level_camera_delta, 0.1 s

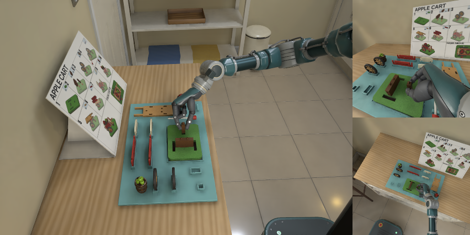R 9 694 724, 0 75 -67, -100 -3 -3, 0, tips 15 37 124, 16 59 126, 6 45 63, -10 42 56, -22 42 51. Base. Camera 750, -2 67 74, 100 2 0

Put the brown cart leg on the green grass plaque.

R501505499500500500500t502512496i502489497m500500500r500500500l500500500
